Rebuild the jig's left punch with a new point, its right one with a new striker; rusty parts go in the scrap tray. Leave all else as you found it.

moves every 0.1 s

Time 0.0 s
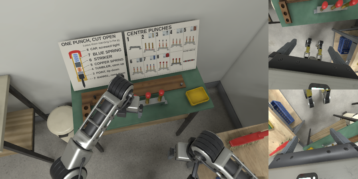C562 R545678275500600500401500511110e593649228 L488681317500600500599500489110e451651261

hold
R500499500 L500499500
R500495500e500495500 L500495500e500495500
R500490500e500489500 L500490500e500489500
R500485500e500484500 L500485500e500484500
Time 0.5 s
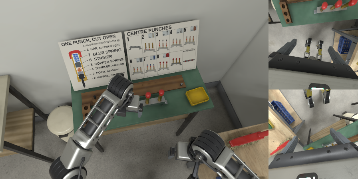C562 R545676275500600500401500511110e593646228 L488678317500600499599500489110e451649261

R500481500e500481500 L500481500e500481500
R500476500e499479500 L500476500e502480501
R500474500e498479501 L500474500e503480501
R500477500e499479501 L500477500e502480501
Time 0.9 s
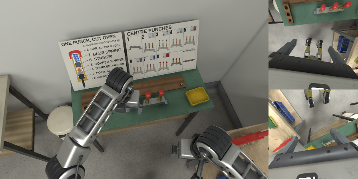C562 R545666275500600500401500511110e592638228 L488668317500600500599500489110e452641261

R500480500e500479500 L501480500e500479500
R500479500e500479500 L500479500e500479500
R500479500e500479500 L500479500e500479500
R500479500e500479500 L500479500e500479500
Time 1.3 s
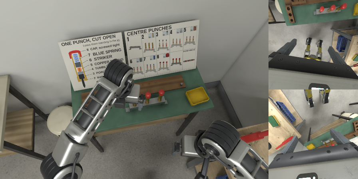C562 R545656275500600500401500511110e592629228 L488659317500600500599500489110e452632261

R500479500e500479500 L500479500e500479500
R500480500e500479500 L500480500e499479500
R500480500e500479500 L500480500e500479500
R500480500e501480500 L500480500e499479500
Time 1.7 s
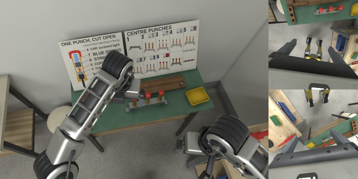C562 R545649275500600500401500511110e592620228 L489651317500600499599500489110e452623261

R500479500e500479500 L500479500e500479500
R500479500e500479500 L500479500e500479500
R500479500e500479500 L500479500e500479500
R500480500e500479500 L500479500e500479500
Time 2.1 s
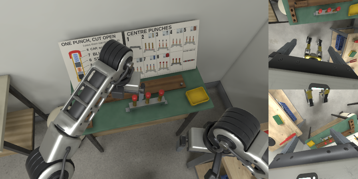C562 R545638275500600500401500511110e592610228 L489641317500600500599500489110e452614261

R500479500e500479500 L500479500e500479500
R500479500e500479500 L500479500e500479500
R500480500e500479500 L500480500e500479500
R500480500e500479500 L500480500e500479500
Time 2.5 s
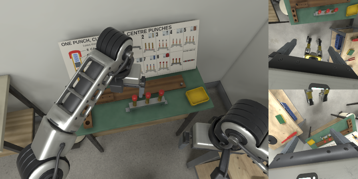C562 R545631275500600500401500511110e592601228 L488633317500600500599500489110e452604261

R500479500e500479500 L500480500e500479500
R500481500e501480500 L500481500e498479500
R500486500e503481500 L500486500e496479499
R500492500e502487500 L500491500e497486499
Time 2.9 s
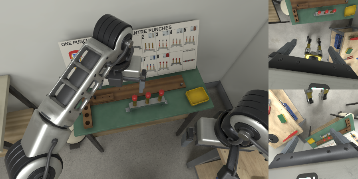C562 R545622275500600500401500511110e593593228 L489624317500600500599499489110e451595261

R500497500
hold
hold
R500499500
hold
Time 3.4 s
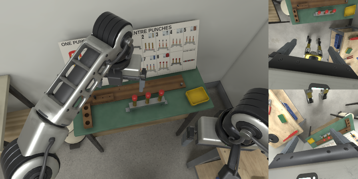C562 R545621275500600500401500511110e593592228 L488624317500600500599500489110e451594261

B501500501
B510500507
B524500517
B539501526
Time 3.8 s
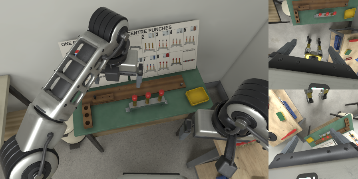C562 R543621282500600501400500507110e593591234 L485623322500600500600500493110e450594264

B545501531
L499501503 B542501529
B530501521
B513501510
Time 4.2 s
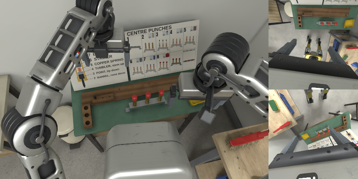C562 R537621303500600500400500500110e591591259 L477624338501600499600499500110e446594277

B502500511
B499500524
B502500542
B504500555
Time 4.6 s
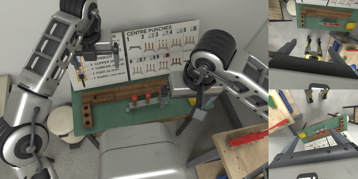C562 R532621303500600500400500493110e588591266 L470623334500600500600500507110e443594273

R498500502 L497501502 B505500563
L499500499 B505500565
B505500562
B504500552
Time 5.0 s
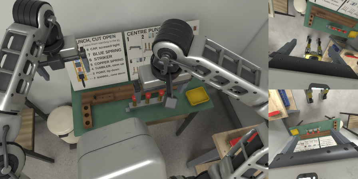C562 R514621310500600500404500473110e578591282 L446624327501600500596499528110e434594262

B503500537
B502500519
L502499500
L502500501
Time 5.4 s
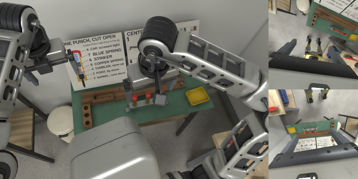C562 R509621311500600500405500468110e573591288 L441623325501600500595499532110e431594258

R501500500
L500500500
R500500500
hold
hold
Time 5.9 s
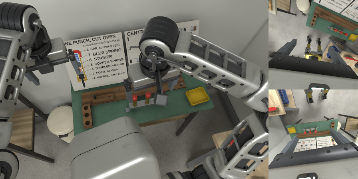C562 R510621311500600500405500468110e573591288 L441624325501600500595500532110e431594258

L494500499
L486500497e486504499
L474500494e475507497
L464500492e470509495
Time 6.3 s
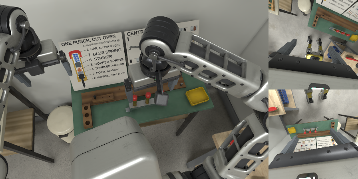C562 R510621311500600500405500468110e573592288 L436624323501600500595500532110e425596257

L459500491e470508493
L457500491
L457500491
L459500491
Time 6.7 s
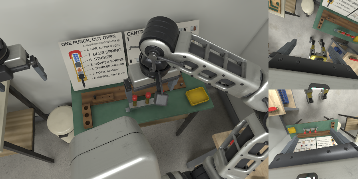C562 R510621311500600500405500468110e573591288 L415624319501600500595499532110e414599254

L467500493
L478500495
L490500497
hold
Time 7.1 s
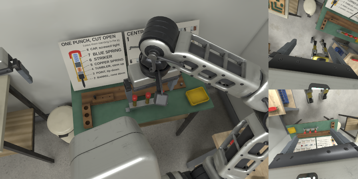C562 R510621311500600500405500468110e573591288 L407624317501600500595499532110e410601252

hold
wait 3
R499500500500501501500
R498501499499502501500
R496501498499503502500
